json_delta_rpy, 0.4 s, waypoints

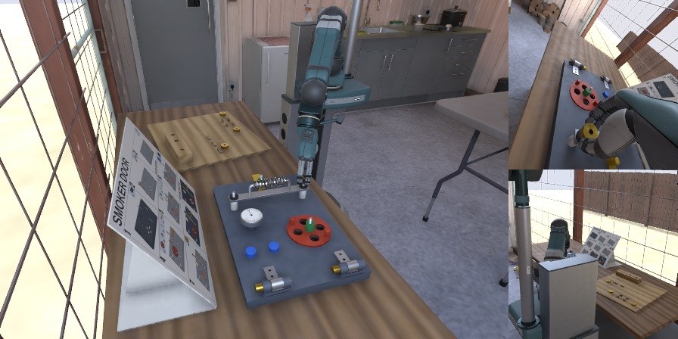R 647 -415 96, 0 0 -100, 80 -60 0, 23, tips 15 28 124, 24 65 125, 6 66 125. Base. Camera 1289 -804 581, -80 29 -53, 33 94 1

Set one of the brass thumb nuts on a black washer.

{"arm": {"position": {"x": -1.2, "y": 0.8, "z": -3.5}, "rotation": {"roll": -0.1, "pitch": 0.1, "yaw": -0.1}, "grip": 0.09, "thumb": {"thumb_x": 1.7, "thumb_y": 11.3, "thumb_z": -2.8}, "index": {"index_x": -1.0, "index_y": -6.2, "index_z": -1.7}, "middle": {"middle_x": 0.0, "middle_y": -5.6, "middle_z": -1.8}}}
